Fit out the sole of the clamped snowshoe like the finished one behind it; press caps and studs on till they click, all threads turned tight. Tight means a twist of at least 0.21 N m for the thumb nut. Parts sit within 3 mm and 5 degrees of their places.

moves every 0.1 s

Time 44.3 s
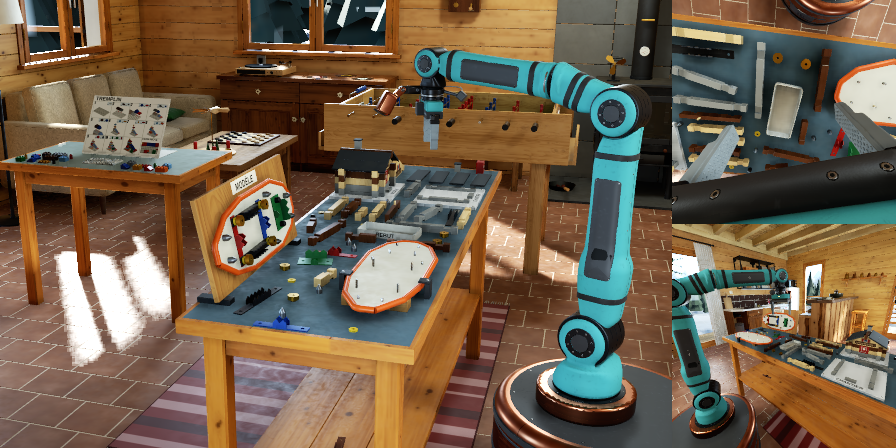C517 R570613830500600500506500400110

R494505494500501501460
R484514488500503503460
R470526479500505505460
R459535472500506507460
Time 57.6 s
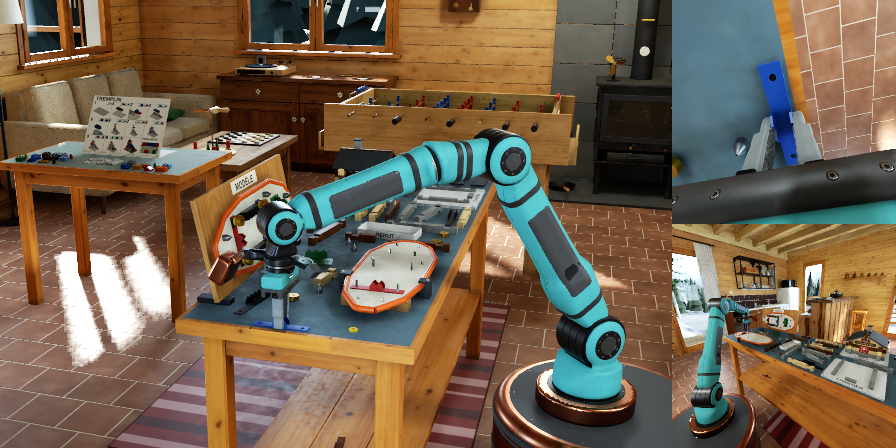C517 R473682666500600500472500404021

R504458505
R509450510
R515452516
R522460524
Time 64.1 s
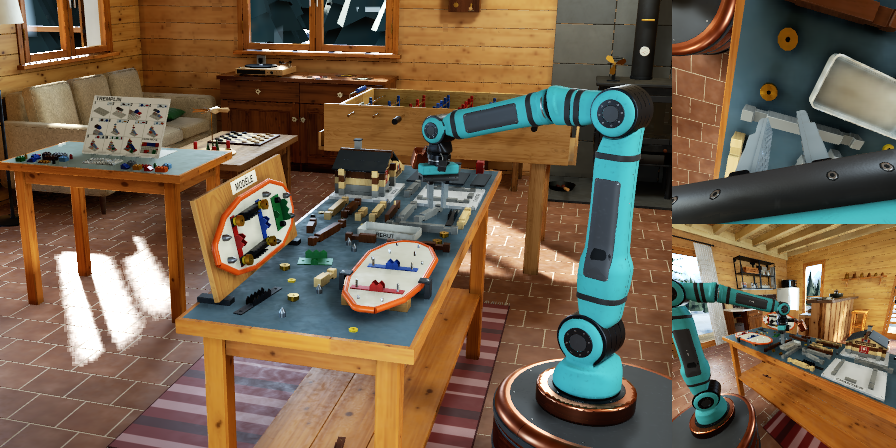C517 R577661835500600499403499476030

R535499584501526499500
R534501581501524500500
R533503578501522500500
R529510569501519500500
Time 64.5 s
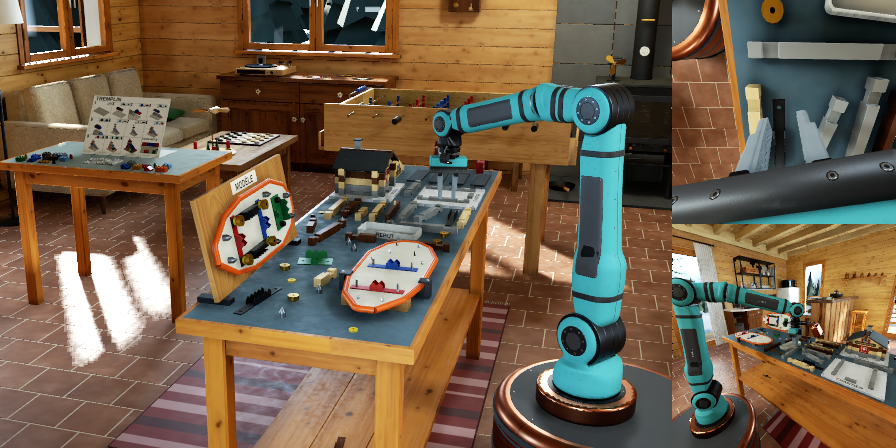C517 R588661865499600499400499507030

R524518557501517499500
R518525541501513499500
R511527525501510499500
R506522513501506500500
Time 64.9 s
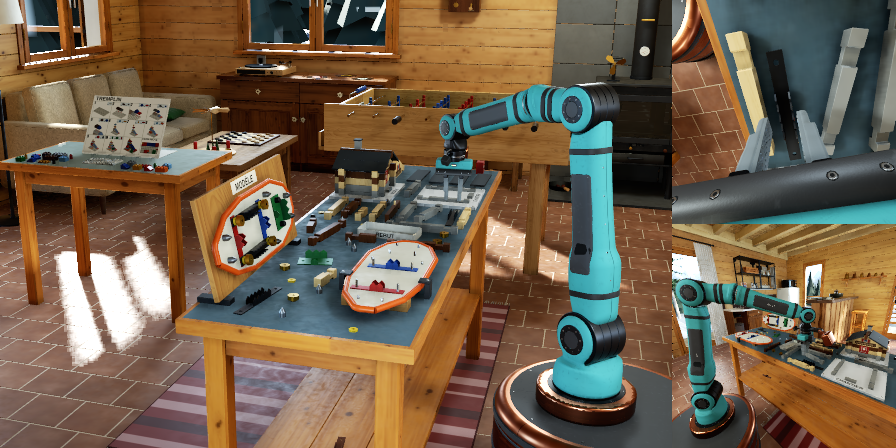C517 R594667879500600499403500522030

R503514504
hold
hold
hold
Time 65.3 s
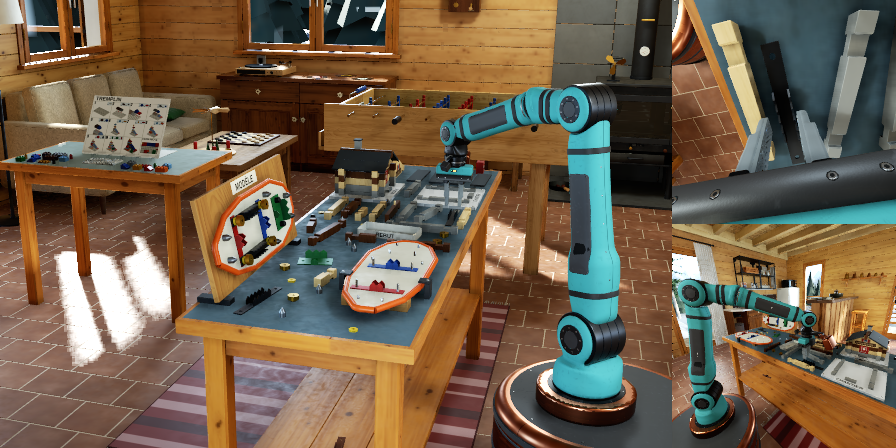C517 R595672881500600500403500526030

hold
hold
hold
hold
R501498498
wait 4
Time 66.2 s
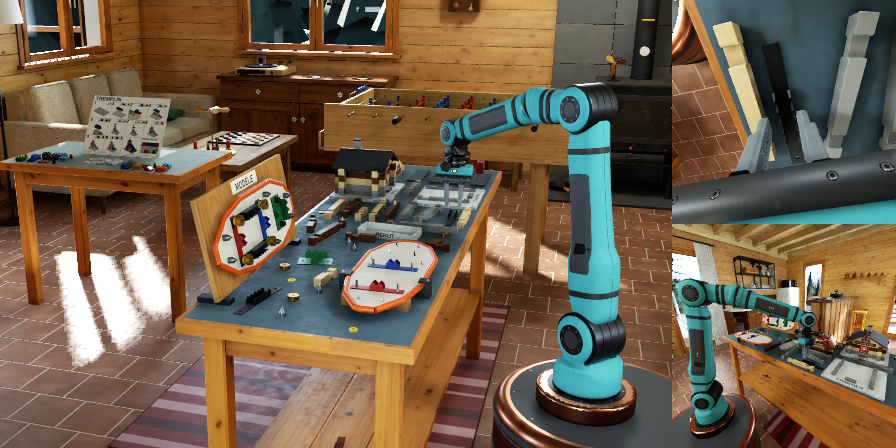C517 R595672881500600500403500526030

R501506500
R500513500
R500521500
R500524500
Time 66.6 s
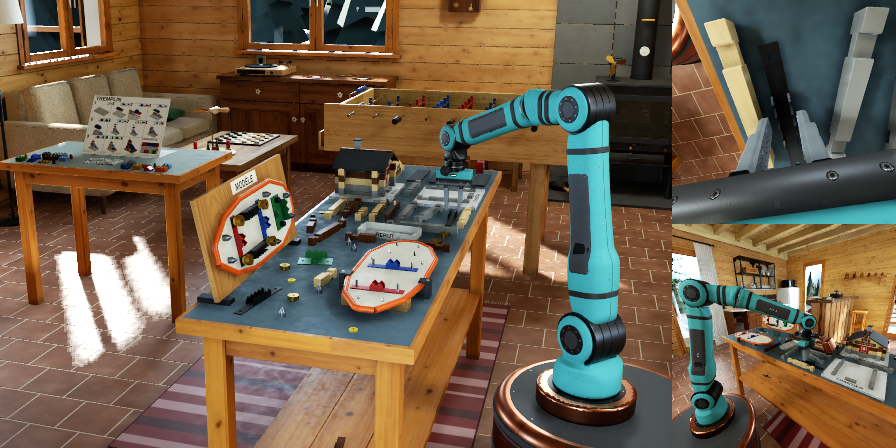C517 R595676881500600500403500526030

R501522499
R501518499
R501511499
hold
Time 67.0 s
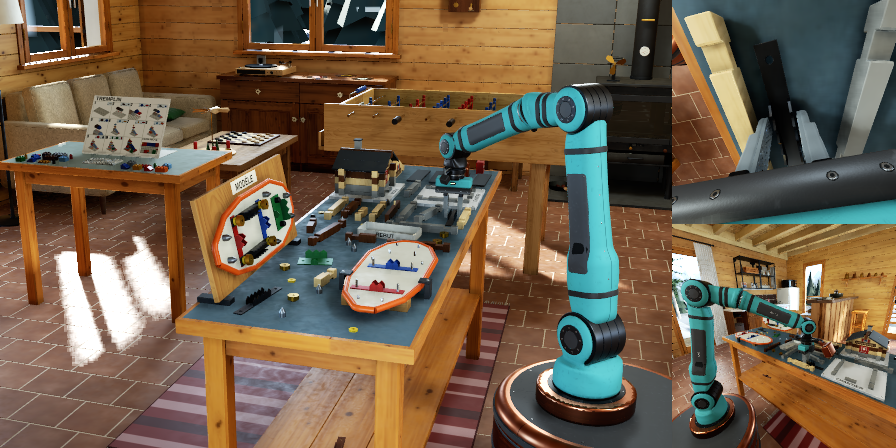C517 R595682881500600500403500526030

hold
hold
R501499499500501500470
hold
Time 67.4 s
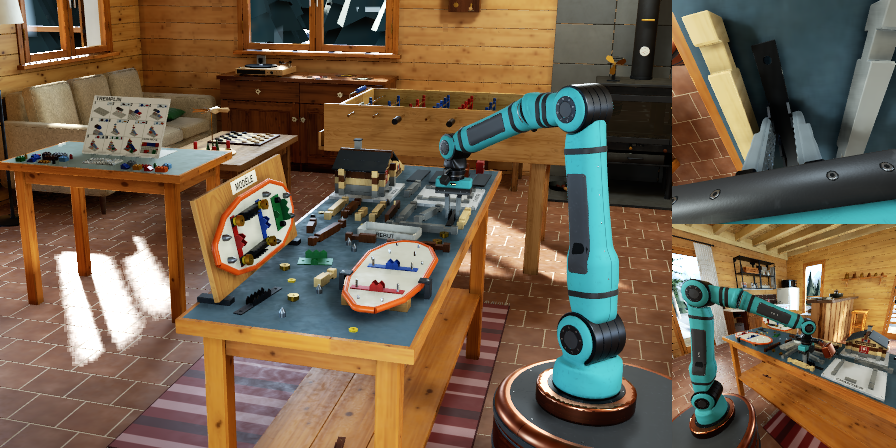C517 R595683881500600500404500527021

hold
R501499499500500500500
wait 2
R501486499
R500472498
R499456494
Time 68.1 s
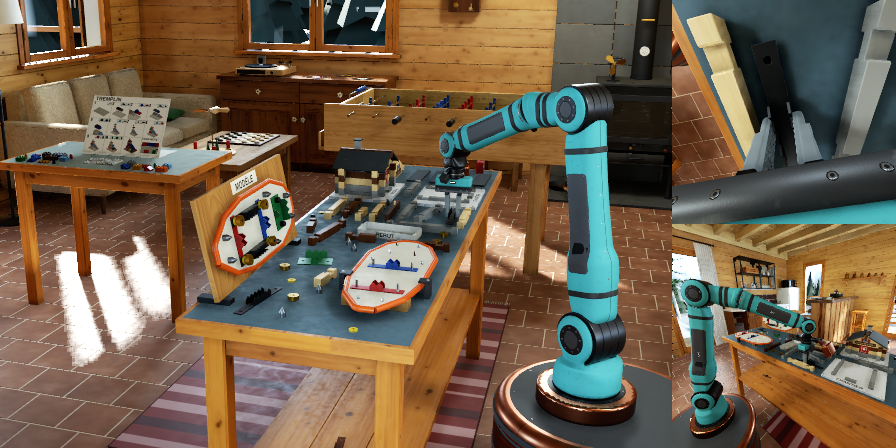C517 R595680881500600500404500527021

R497449487
R494452476
R490460465
R486473452
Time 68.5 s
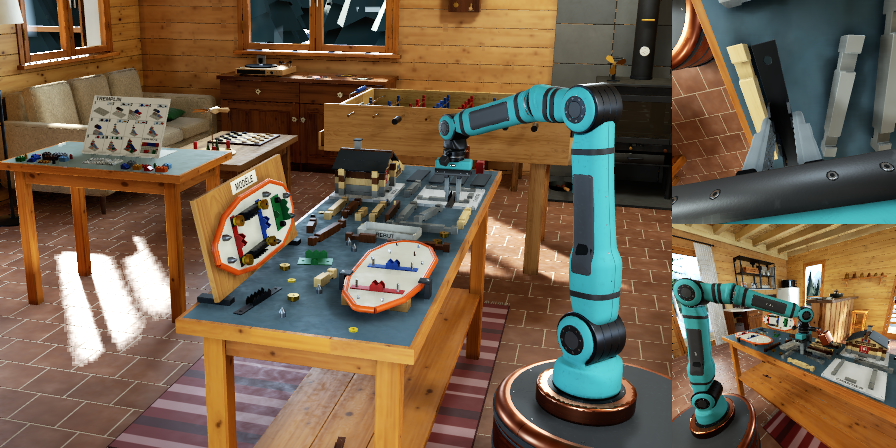C517 R593665875500600500404500527021

R483484441
R479492429
R477496421
R476498417
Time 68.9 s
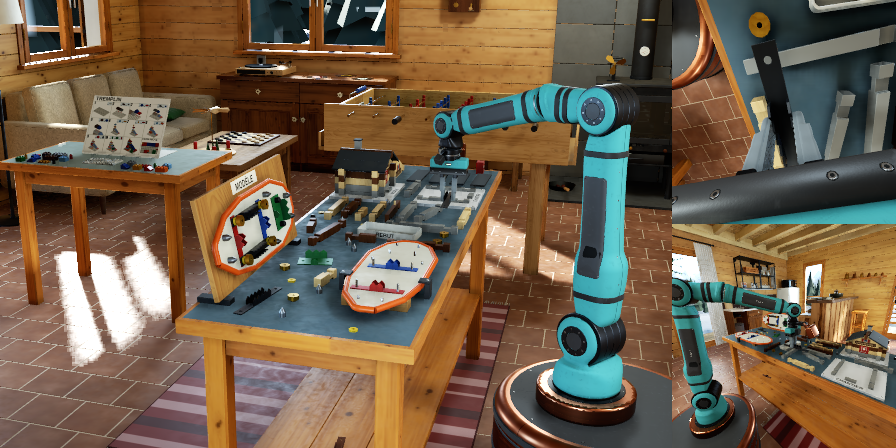C517 R587661855500600501404500527021

R476498415
R475499415
R475499414
R475499414
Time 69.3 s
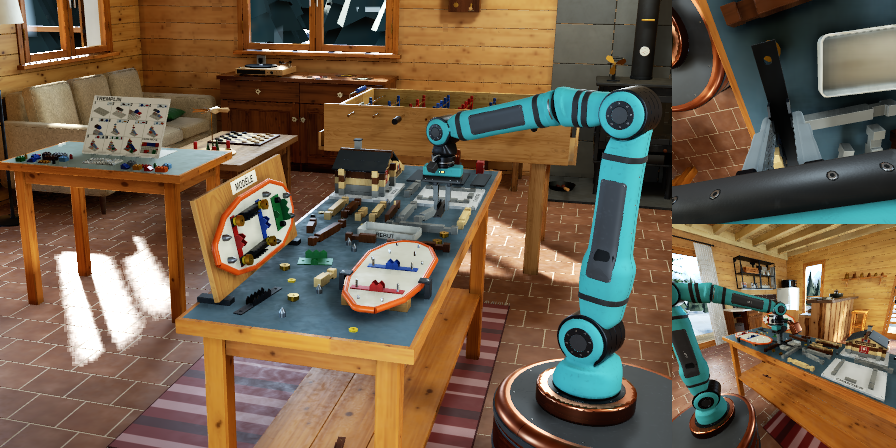C517 R580661831500600501404500527021

R475499414
R475499414499501500500
R475499414
R475499414
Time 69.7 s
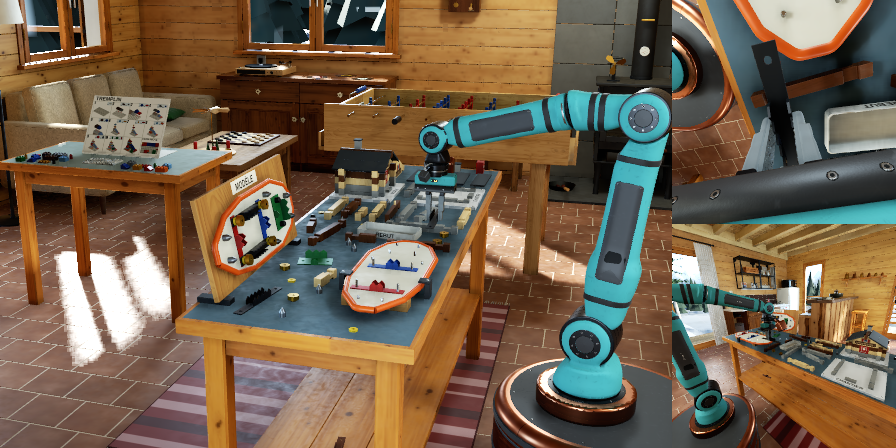C517 R572661804501600501404500527021

R474498414
R474499414
R474499414
R474500415
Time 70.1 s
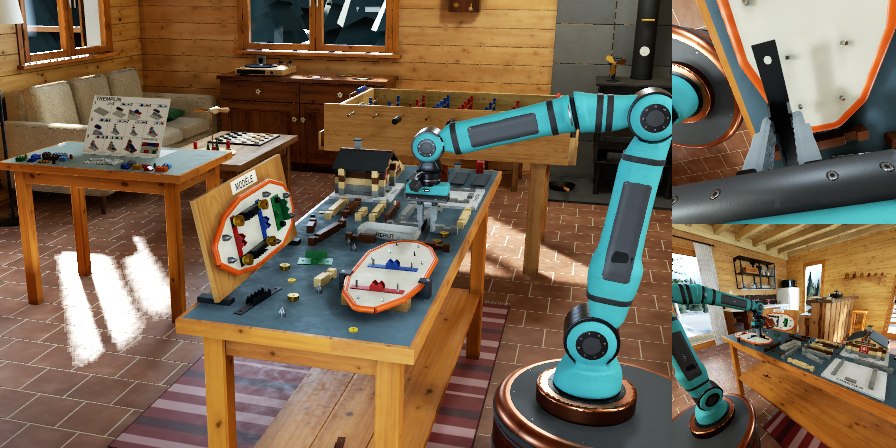C517 R562661773501600501404500528021

R474499415
R474499414
R474499414
R475499414
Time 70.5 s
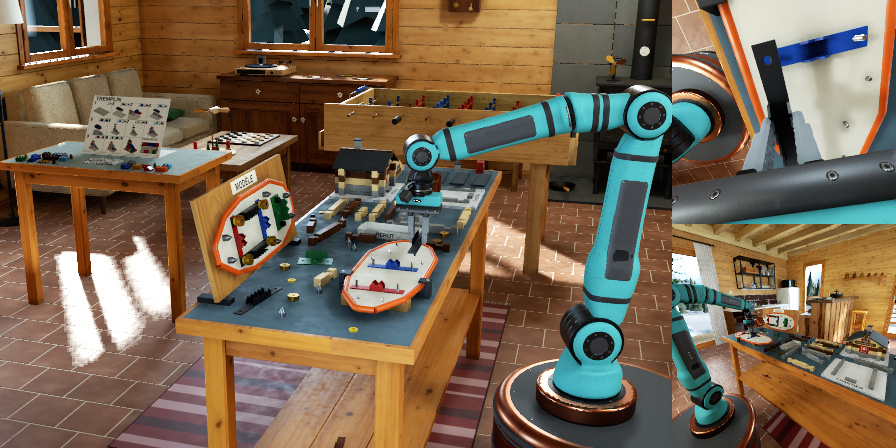C517 R554661746501600501404500528021

R475500416
R477501423
R480504433
R485508449
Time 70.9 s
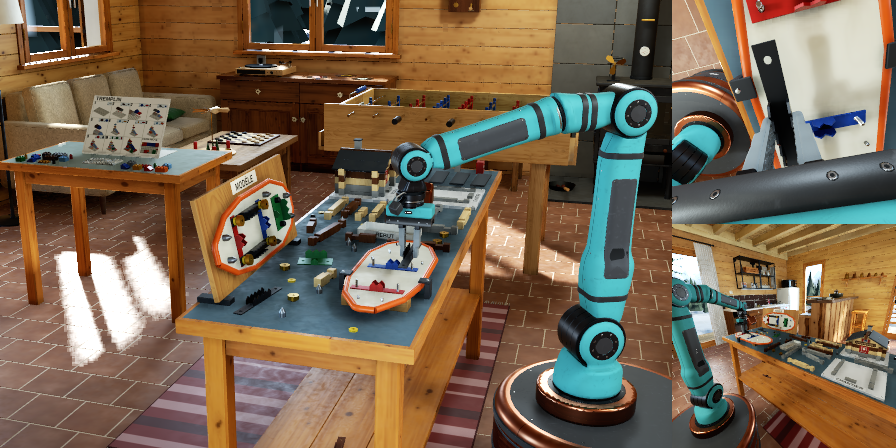C517 R547662721500600501404500528021

R489510465499501501500
R494508481
R497504491
hold
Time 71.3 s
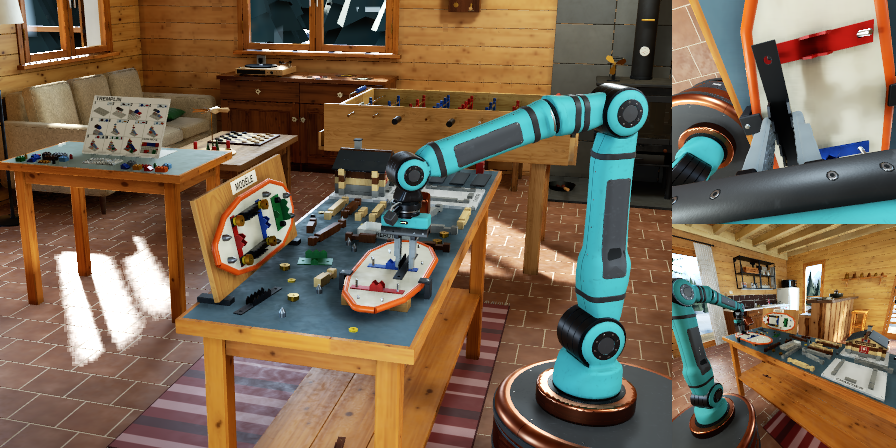C517 R544665712500600500404500529021

hold
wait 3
R501499501
R501499502
hold
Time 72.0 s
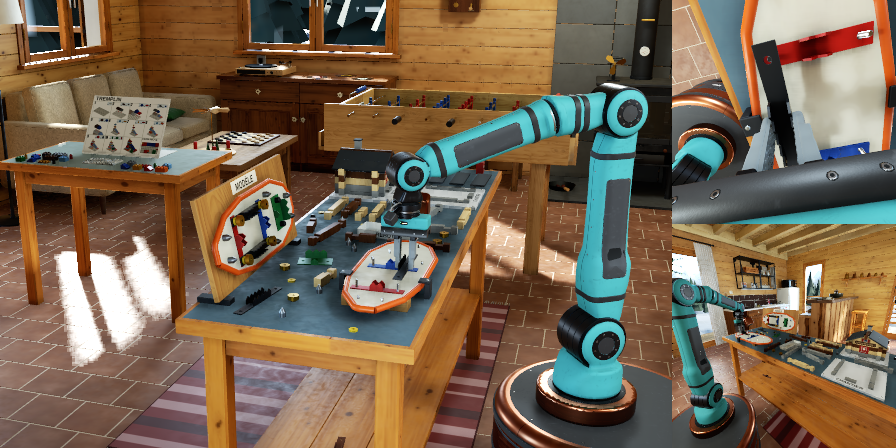C517 R544665712500600500404500529021

hold
hold
hold
R500505500
R500510500500499500500
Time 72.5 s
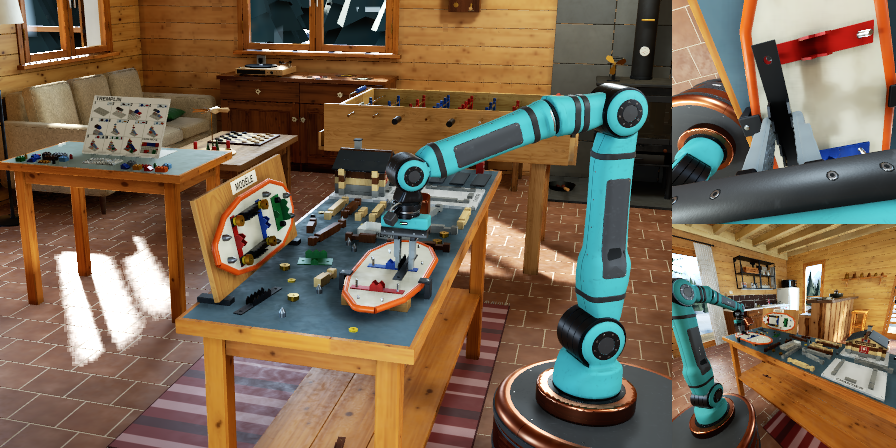C517 R544665712500600500404500529021

R500511500
R501509500
R501508500
R501510500
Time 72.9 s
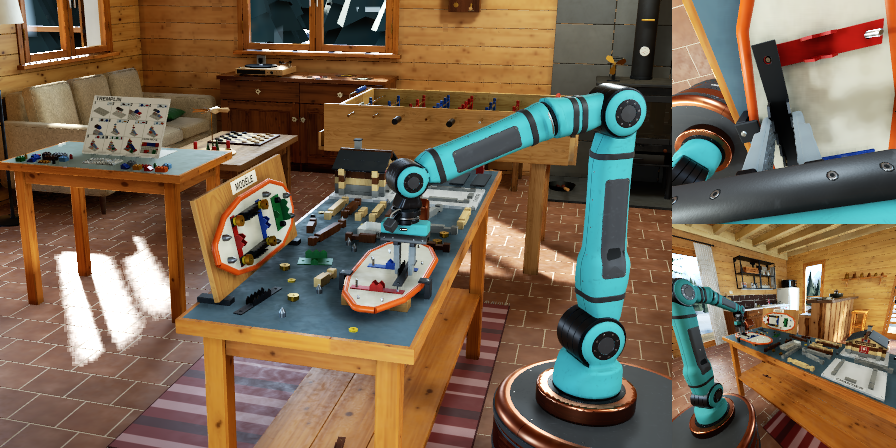C517 R544669712500600500404500528021

R501512500
R501512500
R501508500
hold
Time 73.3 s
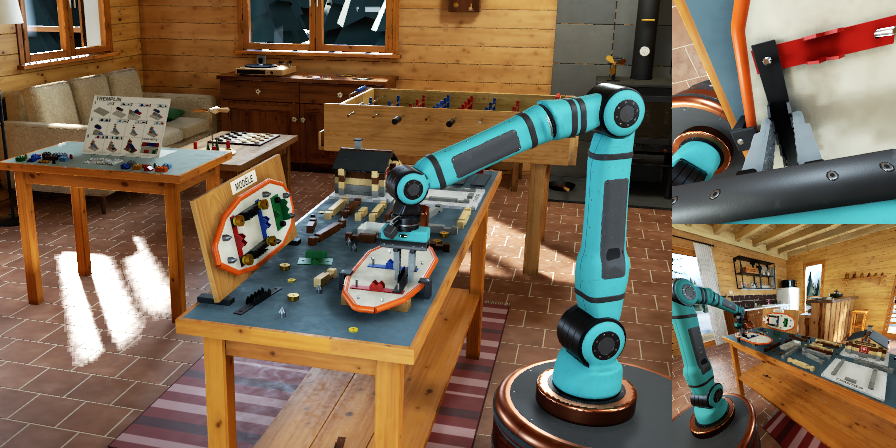C517 R544673712500600500404500528021

hold
hold
R501499501500500500510
R501499501500500500509
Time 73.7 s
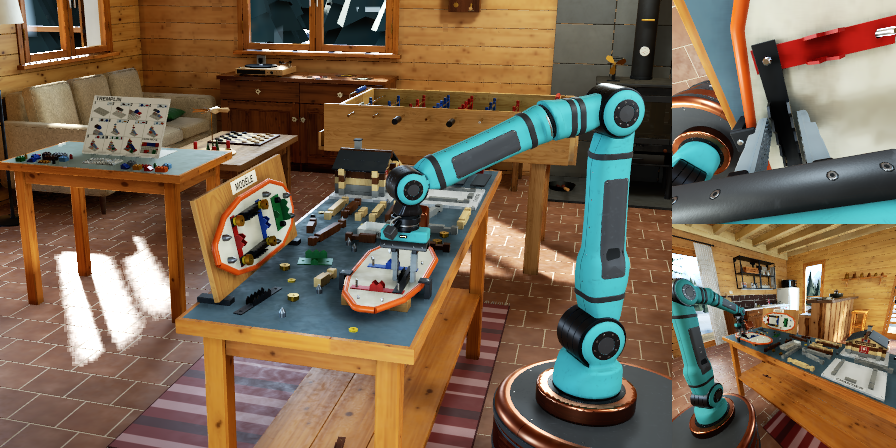C517 R544673712500600500404500528031

R501497501
R500487500
R498475500
R487468498500501500500
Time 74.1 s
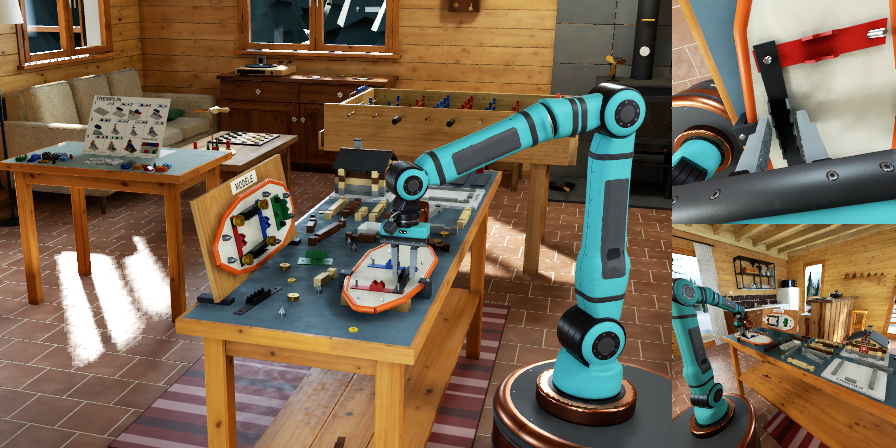C517 R544670712500600500404500528030

R472469496
R450477492500503500500
R432486490500504500500
R420492488500505500500
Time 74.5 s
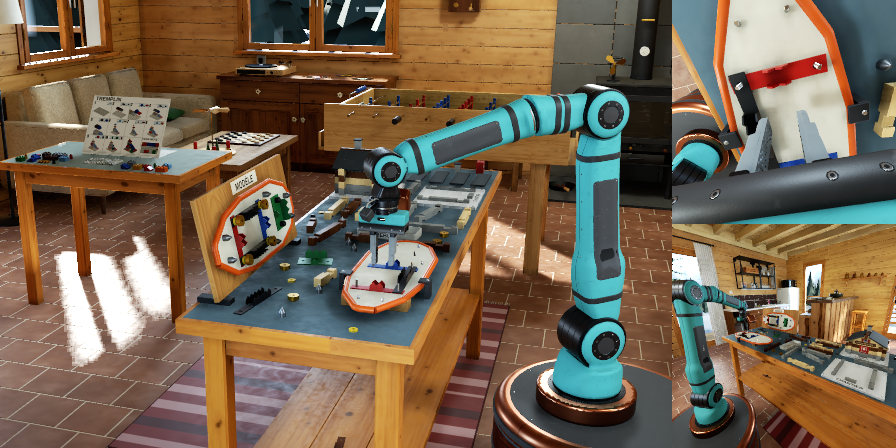C517 R527662709500600500405500531030

R414497488500505500540
R412498487500505500540
R412499487500505501536
R412499487499505501500
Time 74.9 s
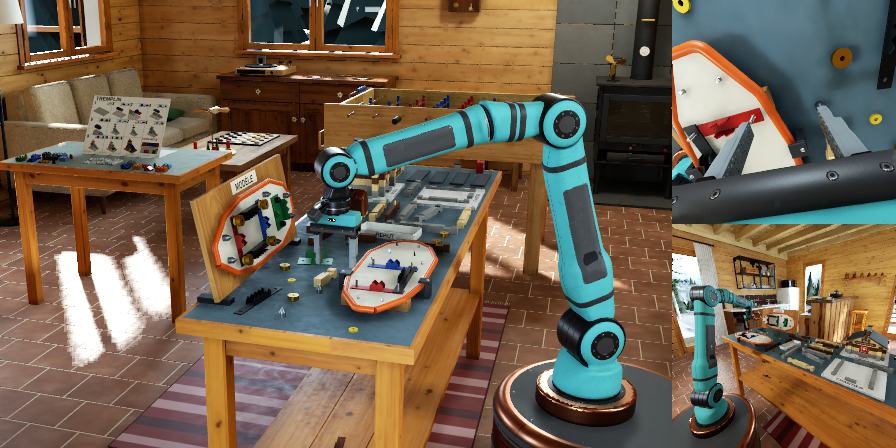C517 R499661705501600501407500536074

R412500487499505501500
R415502487499505501500
R421506488500504501500
R434514490500504501500
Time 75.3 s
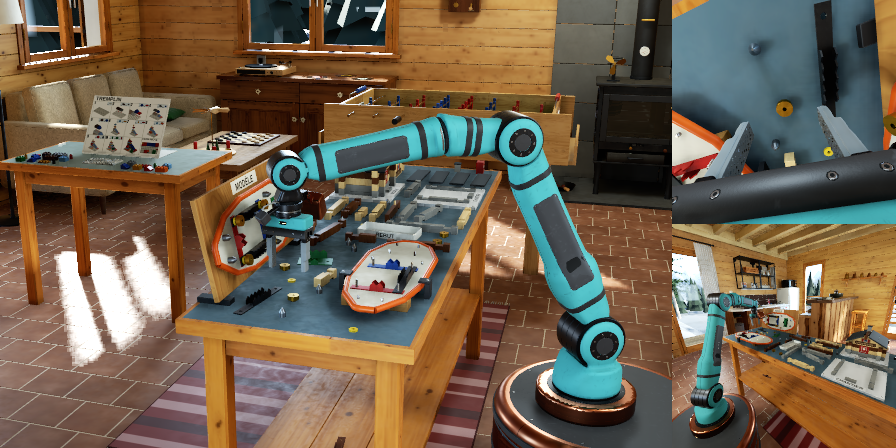C517 R472662701501600500409500541074

R448521493
R466526496
R481525498500502501500
R492518499
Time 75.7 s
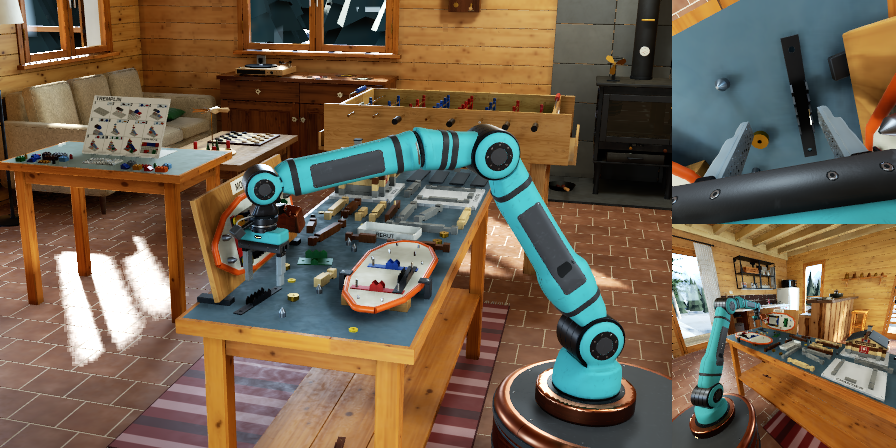C517 R461671699500600500410500543074

hold
R500502500500500500500
hold
hold
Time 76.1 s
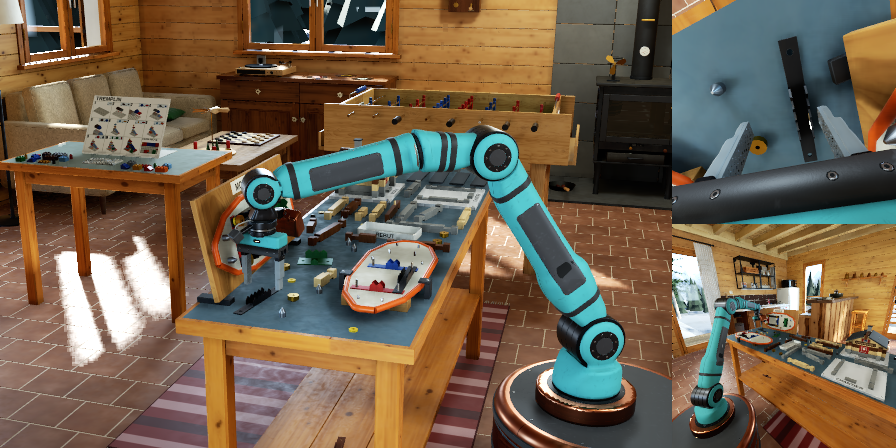C517 R460672699500600500410500543074

hold
R501505501
R500513501
R500521501
R500524500
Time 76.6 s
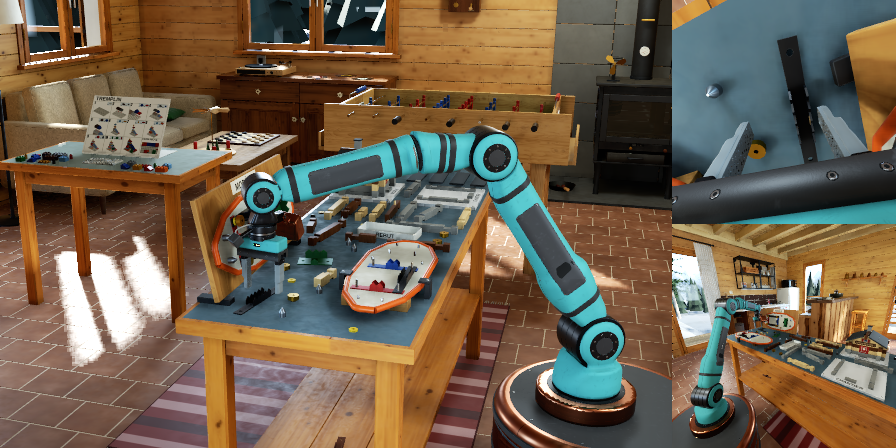C517 R460674699500600500410500543074

R501522500
R501517500
R501511501
hold
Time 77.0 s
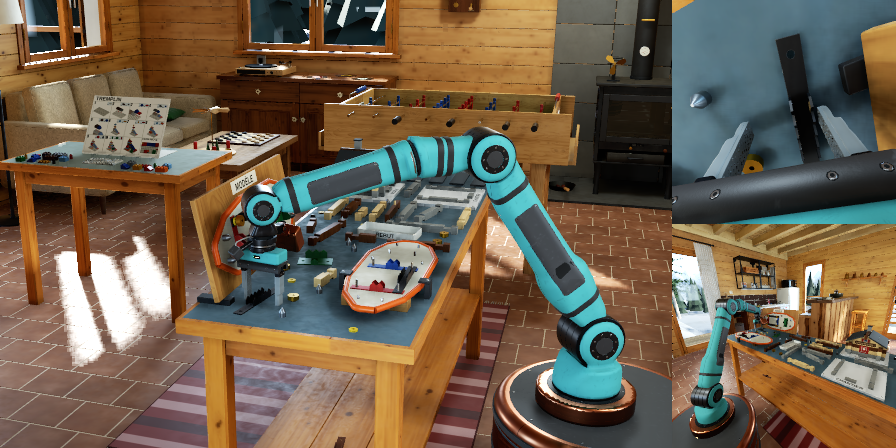C517 R460682699500600500410500543074

hold
hold
R501499500500500500460
R501499500500500500460
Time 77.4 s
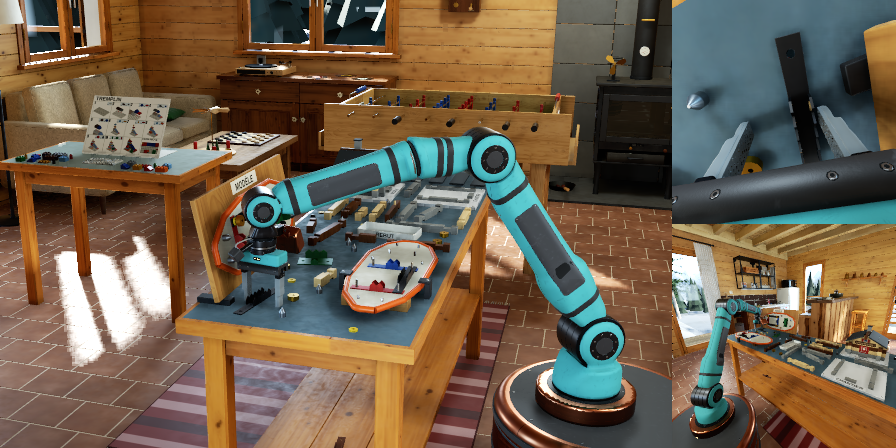C517 R460683699500600500410500543074

R501499500500500500460
R501498500500500500460
R501498500500500500472
hold
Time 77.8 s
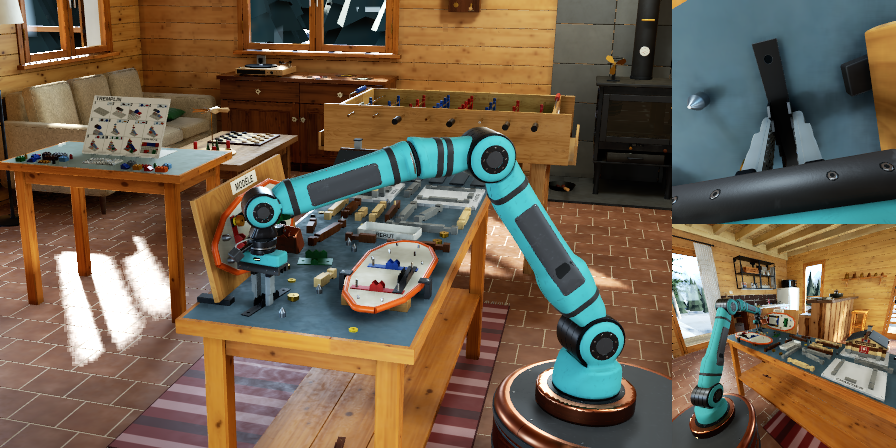C517 R460683699500600500410500543021

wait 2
R500485501
R501471501
R506456503
R514449505
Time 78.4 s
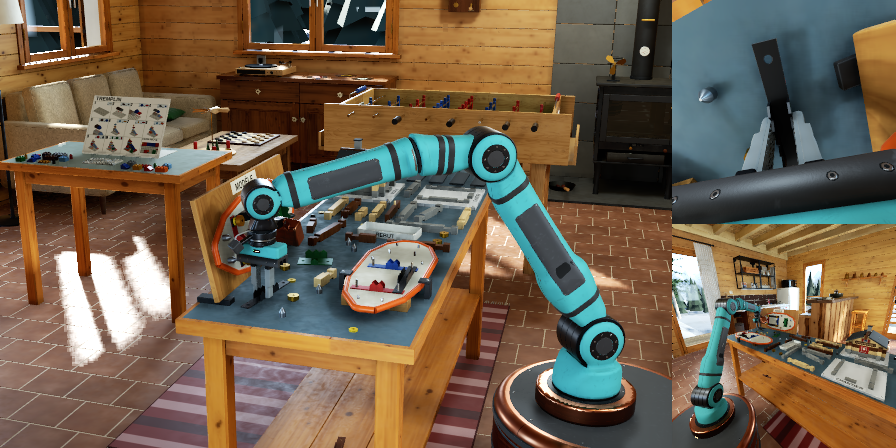C517 R460676699500600500410500543021

R524452508499498500500
R535460512499497500500
R548473516500496500500
R559483520500495500500
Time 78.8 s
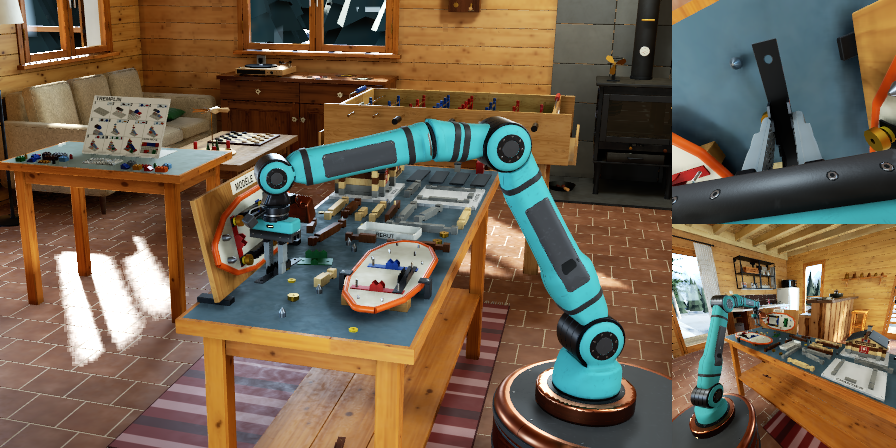C517 R470663702500600500409500541021

R570491523500495500500
R578495526500494500500
R583498527500494500500
R583499527501493500500
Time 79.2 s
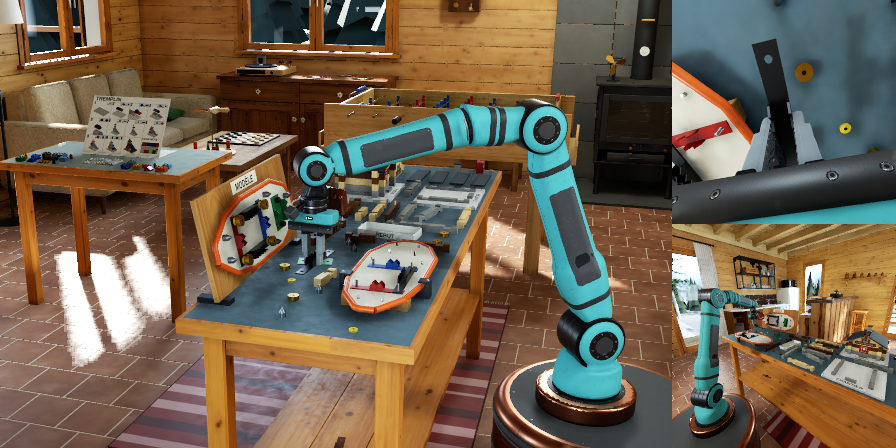C517 R493661710500600500406500535021

R576501525501494500500
R566503522501495499500
R550507517500497499500
R535510512500497499500
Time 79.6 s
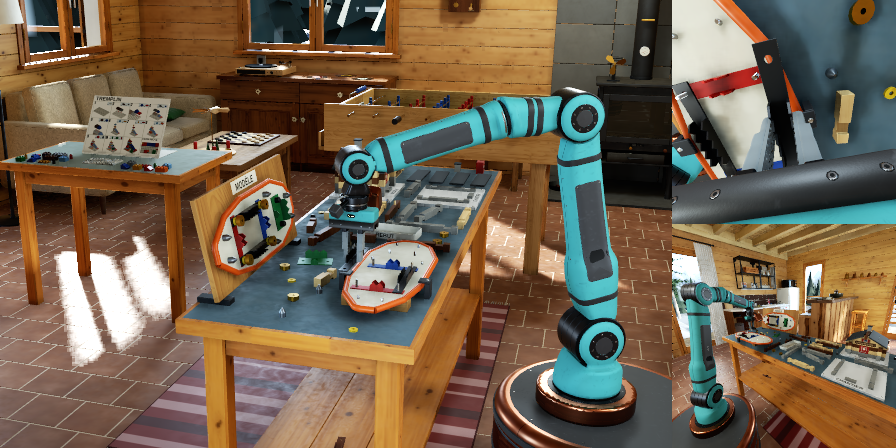C517 R515662718500600500405500530021

R520508507
hold
hold
hold
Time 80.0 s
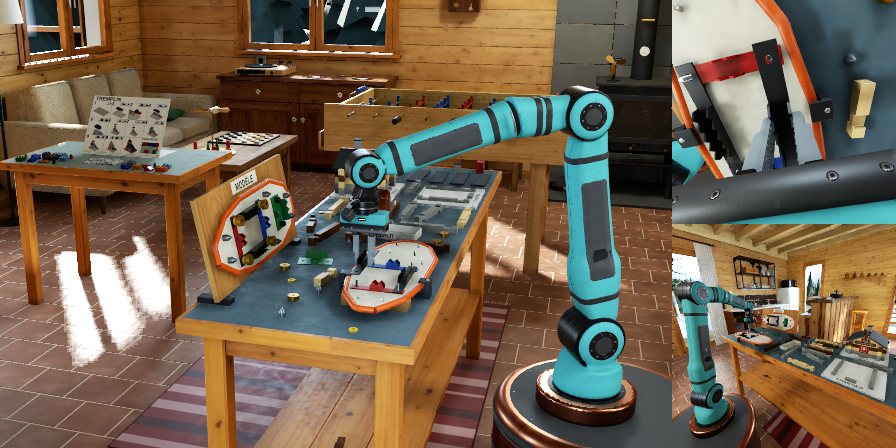C517 R520665719500600500404500528021

R501499500
hold
R501502500
R501508500500499500500
R501511500
R501511500
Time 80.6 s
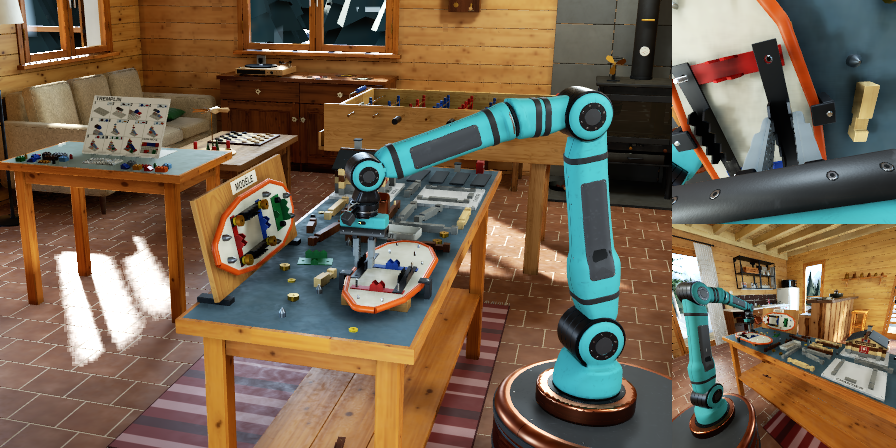C517 R520667719500600500404500527021

R501509500500499500500
R501509500
R501510500
R501511500
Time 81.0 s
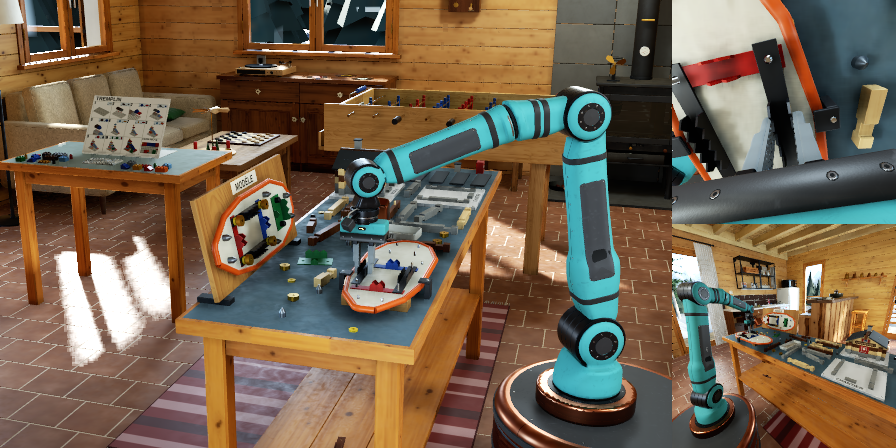C517 R520671719500600500404500527021

R501510500
hold
hold
hold
hold
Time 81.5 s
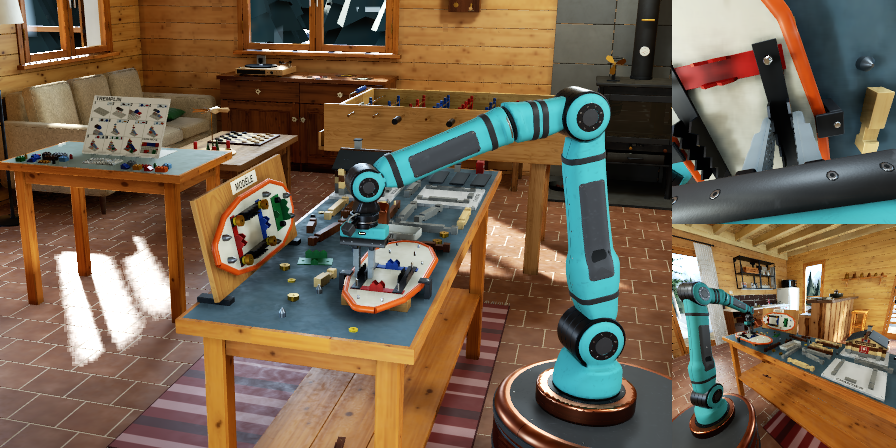C517 R520673719500600500404500527021

R500499500500500500510
R500499500500500500509
hold
hold
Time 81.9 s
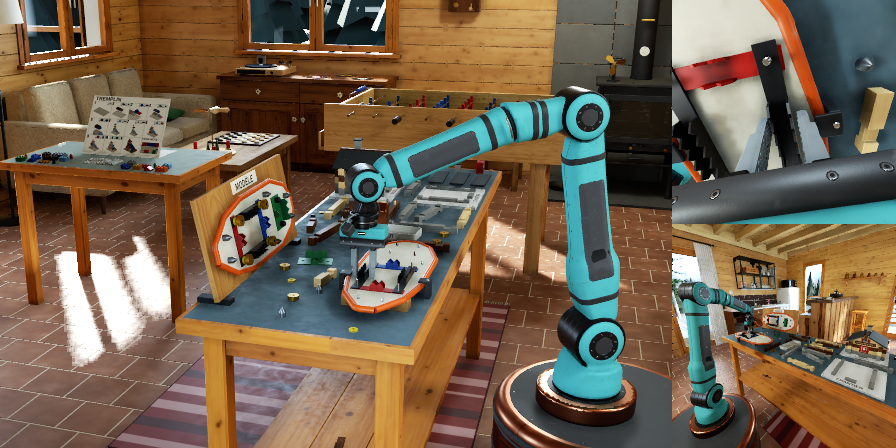C517 R520673719500600500404500527030

R501492501
R501480501
R500471508500499501500
R498467519500496501500
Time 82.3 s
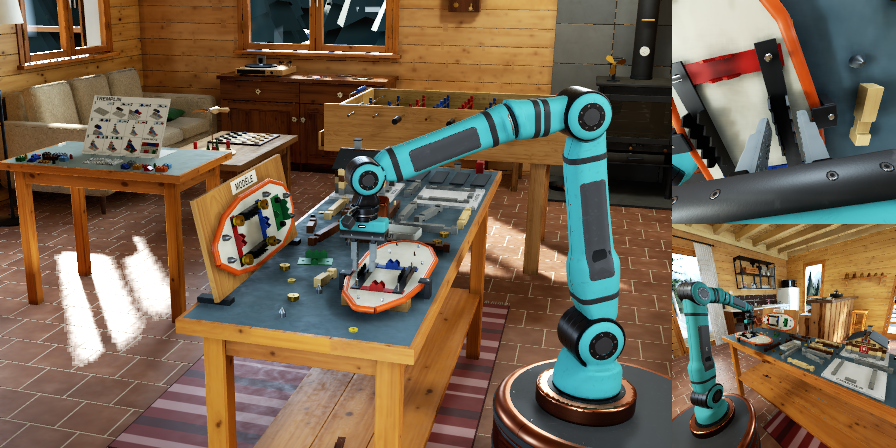C517 R520669720500600500404500526030

R495471537500492500500
R491480557500488500500
R488488573500484500500
R487494583500482500500
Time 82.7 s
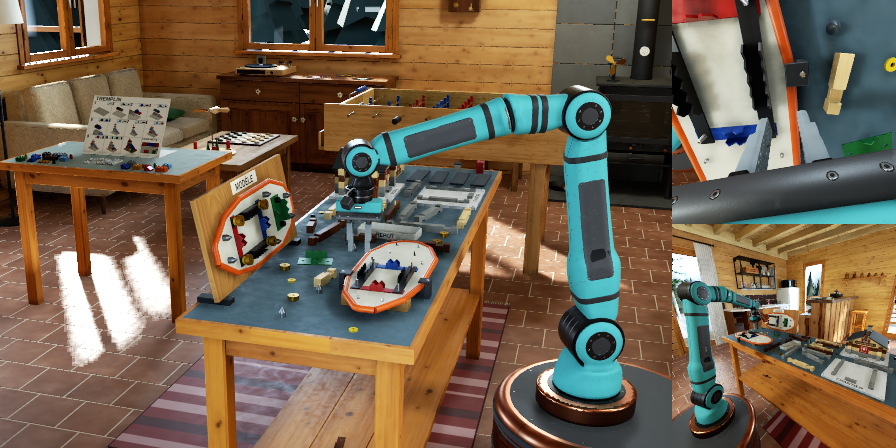C517 R517662735500600500401500515030

R487497587500480500500
R487499588501480500500
R486499588501479501500
R486500588501478501500
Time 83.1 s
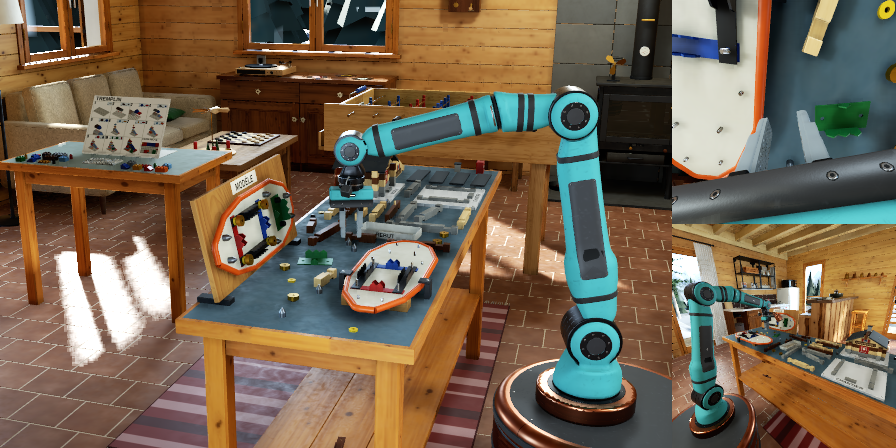C517 R512661765500600499401500490030

R486500588501477501500
R486499588501477500500
R486499588501477500500
R486499588501476500500
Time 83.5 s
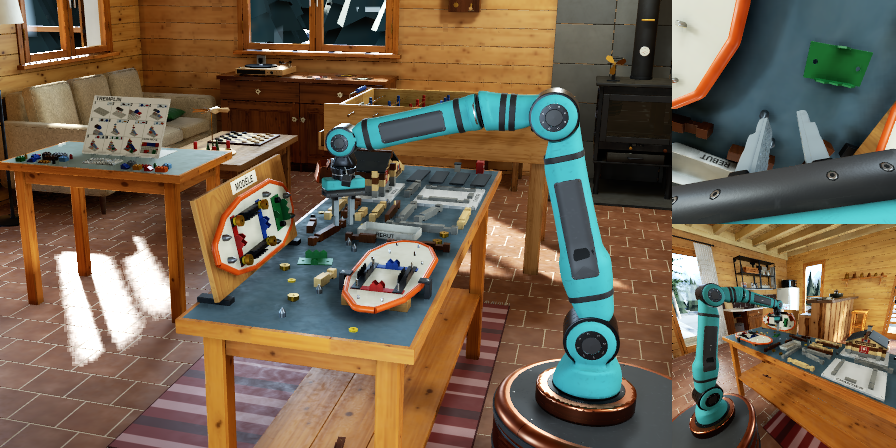C517 R507661794500600499406500465030

R487499588501476500500
R487499588501476501500
R486499588501476501500
R486499588501476501500
